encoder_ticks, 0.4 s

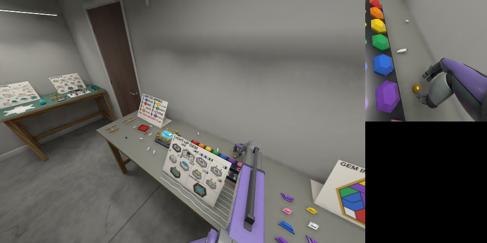R joints 44 81 137 26 -53 -47, 604 -423 913, 0 0 -100, 99 -14 0, 38, tips 15 21 122, 24 74 123, 6 74 123, -9 32 78, -18 32 70. Torso joints 706. Base. Camera 42 151 1703, 80 -17 -57, -21 -98 0
2546,2974,137,2349,1447,1517,38,15,21,122,24,74,123,6,74,123,-9,32,78,-18,32,70,706,0,0,2048

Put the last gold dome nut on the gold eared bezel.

2547,2962,139,2353,1458,1510,38,14,20,123,24,74,123,6,75,123,-9,31,77,-18,32,70,706,0,0,2048
